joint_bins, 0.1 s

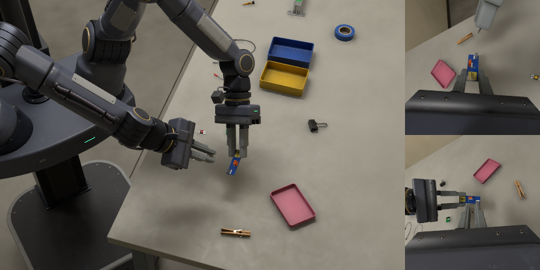R joints -45 53 -10 83 53 21 134, 501 253 147, 27 71 -65, 68 -62 -39, 9. L joints -13 31 -59 110 77 52 14, 495 340 94, 59 -36 -72, -80 -40 -45, 24. Torso joints 508. Camera 1252 -209 1275, -55 33 -77, 53 85 -2

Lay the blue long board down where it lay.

128 128 128 128 128 128 128 0 136 136 132 119 122 145 146 0 128
